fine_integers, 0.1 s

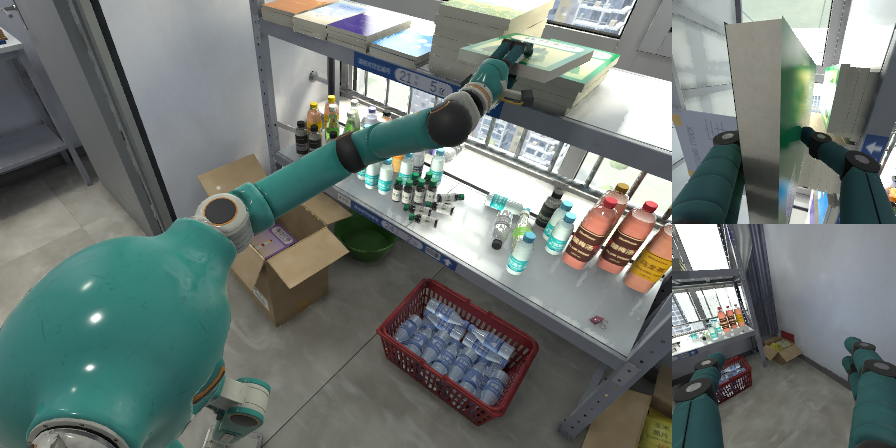R 332 -385 794, 91 41 -7, 40 -91 -9, 126, tips 0 -75 146, 12 74 147, -12 74 147. L 644 485 1240, 53 82 21, 12 17 -98, 15, tips 0 25 145, 12 -7 146, -12 -6 146. Base. Camera 439 -316 1511, -13 72 -68, 98 18 0
33164,-38542,79373,-20502,-3477,-18670,12610,0,-7489,14559,1151,7366,14673,-1152,7366,14673,64360,48470,124004,-13238,3865,-4875,1453,0,2495,14493,1151,-688,14613,-1152,-649,14620,0,0,0

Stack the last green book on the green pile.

33112,-38588,79387,-20492,-3471,-18680,12610,0,-7489,14558,1152,7366,14673,-1152,7366,14673,66889,51879,123537,-12928,3793,-4904,3,0,-209,13394,1152,1508,13315,-1152,1535,13338,-17,17,1
